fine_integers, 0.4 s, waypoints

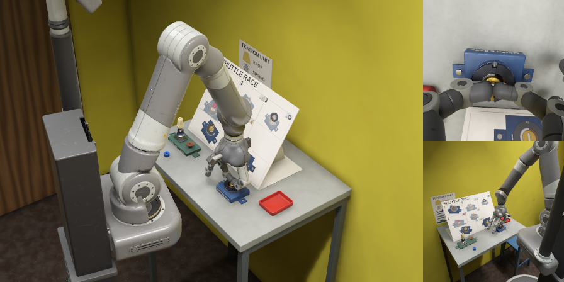R 406 151 890, 0 0 -100, -26 96 0, 0, tips 0 -13 156, 30 95 177, 0 9 158, -30 95 176. Camera -224 -1346 2263, 28 75 -60, 94 -35 0
40619,15136,89013,-4180,31101,21,0,0,-1266,15619,3034,9451,17656,0,926,15831,-3034,9513,17593

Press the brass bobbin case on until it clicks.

40547,15120,87235,-4165,31138,14,0,0,-852,15492,3034,9413,17673,0,122,15534,-3034,9486,17604
